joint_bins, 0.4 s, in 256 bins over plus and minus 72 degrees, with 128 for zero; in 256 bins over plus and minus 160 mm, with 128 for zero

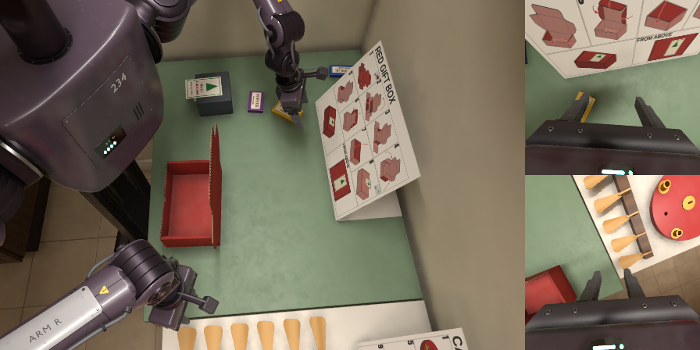R joints 101 53 -113 131 -74 -12 -31, 369 -187 202, 13 -1 -99, 28 -96 5, 40. L joints 63 105 -96 130 -45 -26 -55, 320 418 140, 29 11 -95, 34 -94 0, 81. Torso joints 829. Base. Camera 569 -208 1055, -24 38 -89, 86 51 0

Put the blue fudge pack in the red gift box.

128 128 128 128 128 128 128 92 125 136 128 117 135 140 117 187 128 128 128 128
